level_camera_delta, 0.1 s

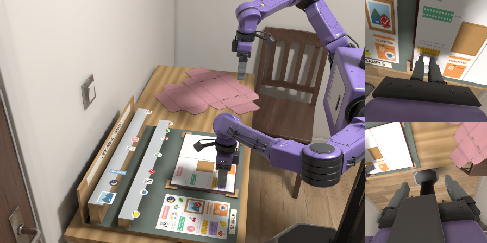R 233 634 1317, 0 100 0, 18 0 98, 94. L 149 875 978, -1 100 -8, 17 8 98, 16. Base. Camera 919, 1 55 84, 100 -2 0

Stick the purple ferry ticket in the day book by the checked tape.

R500500499 L500505500500500500500
